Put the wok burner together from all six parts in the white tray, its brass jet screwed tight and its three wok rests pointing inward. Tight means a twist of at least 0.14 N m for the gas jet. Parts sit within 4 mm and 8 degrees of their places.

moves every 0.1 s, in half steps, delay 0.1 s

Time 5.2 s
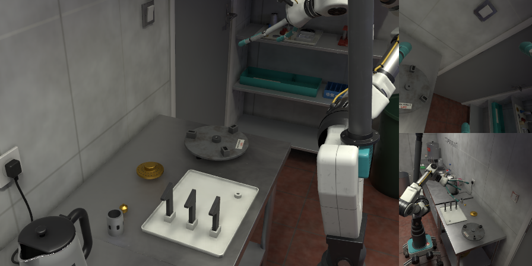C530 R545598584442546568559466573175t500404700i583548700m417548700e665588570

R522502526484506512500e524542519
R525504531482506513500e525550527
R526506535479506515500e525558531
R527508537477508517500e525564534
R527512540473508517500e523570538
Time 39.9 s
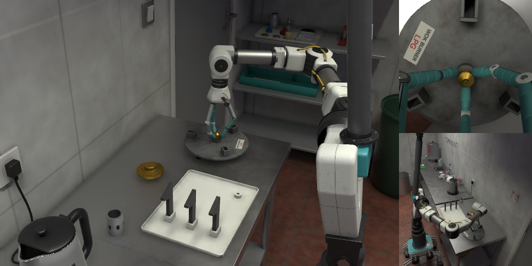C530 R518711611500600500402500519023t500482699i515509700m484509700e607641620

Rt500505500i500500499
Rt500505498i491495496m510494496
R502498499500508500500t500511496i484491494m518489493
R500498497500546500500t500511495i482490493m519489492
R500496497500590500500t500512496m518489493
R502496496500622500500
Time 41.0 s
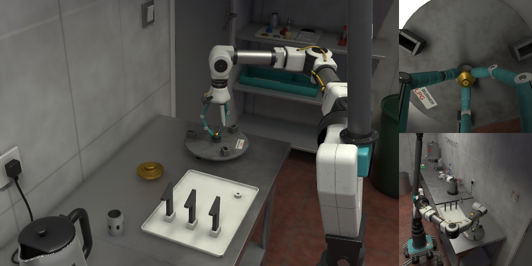C530 R518711611500600500488500599019t500485698i514508699m486509699e607641620

R500496497500638500500e497496500
R500496497500638500500i476489490
R500496497500638500500
R500496497500638500500
R500496497500638500500
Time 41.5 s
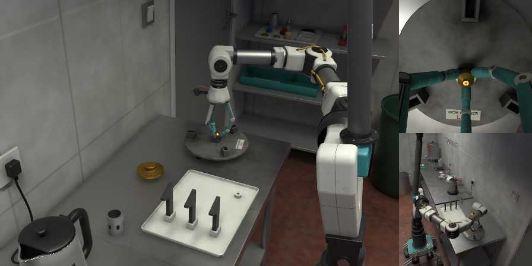C530 R518711611500600500580500561019t500485698i514508699m486509699e607641620

R500496497500638500500e497496500
R500496497500638500500
R500496497500638500500
R502496499500638500500
R502496499502638499500
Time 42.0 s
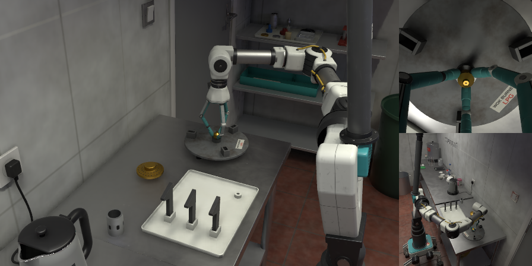C530 R518711611500600499593500462019t500485698i514508699m486509699e607640620

R502496499502638499500e497496500
R500496497502638499500
R502496499501638502500i475490491m522484490
R503496498501638502500
R503496498501638502500e504496499
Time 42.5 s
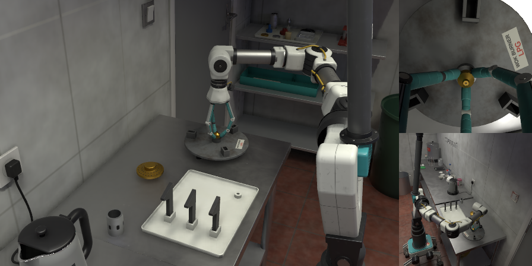C530 R518712611500600500514500401019t500485698i514508699m486509699e607640620

R500496497500638500500
R500496497500638500500
R500498497500638500500
R500496497500638500500
R502496496500630500500t500512496i482492493m518489493
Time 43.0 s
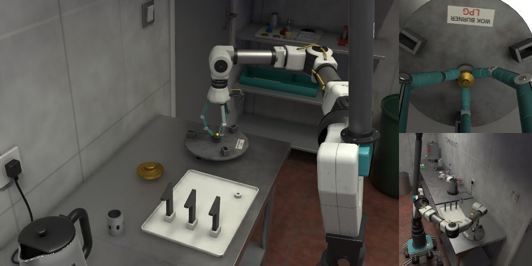C530 R518712611500600500422500438019t500485698i513508699m486509699e607640620

R500496497500594500500t500504499i494497498m506496498
R500496497500552500500t500499500i500501500m499500500e500494500
R502496499500520500500t500499500i501501500m499500500
Rt500499500i501501500m498501500
Rt500498500i501502500m498501500
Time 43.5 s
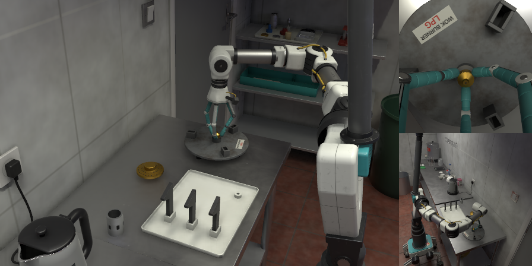C530 R518711611500600500403500476024t500483699i516509700m484510700e607639620

Rt500494500i505504500m495503500
Ri506504500m495502500
Rt500496501i504502500
R502498496500492500500t500498501
R500498497500454500500
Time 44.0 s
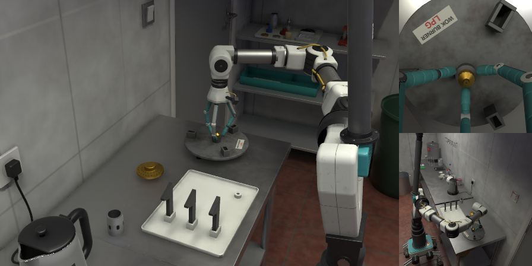C530 R518711611500600500403500475037t500476700i522513700m479512700e607639620

R500498497500410500500
R500496497500378500500
R500498497500366500500
R500498497501362502500e500500500
R499496498501362502500
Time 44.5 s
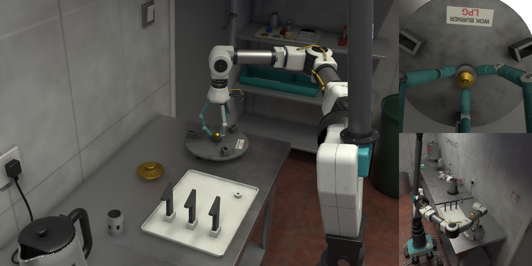C530 R518712611500600499453500412037t500476700i522513700m478512700e607640620

R499496498501362502500
R500496497500362500500
R500498497502362499500
R499496496500362500500e500500500
R499498496500362500500
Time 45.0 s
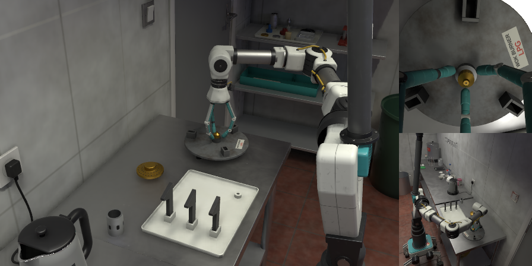C530 R518711611500600500552500415037t500476700i522513700m478512700e607640620

R500498497500362500500
R500498497501362502500
R500498497501362502500e503502500
R502496496500362500500
R502496496500362500500
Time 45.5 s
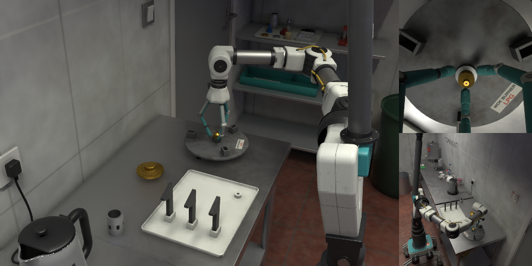C530 R518712611500600500600500502037t500476700i522513700m478512700e607640620

R502496496500364500500
R502498496500364500500e503502500
R502496496500362500500
R502496496500362500500
R500496497500362500500
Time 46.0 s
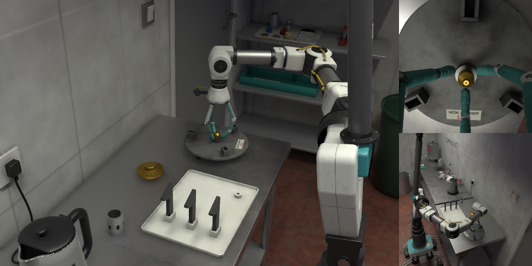C530 R518711610500600500549500587037t500476700i522513700m478512700e607641620

R503498498500362500500e500500500
R503498498500362500500
R502496496500362500500
R502496499500362500500
R502498499500362500500
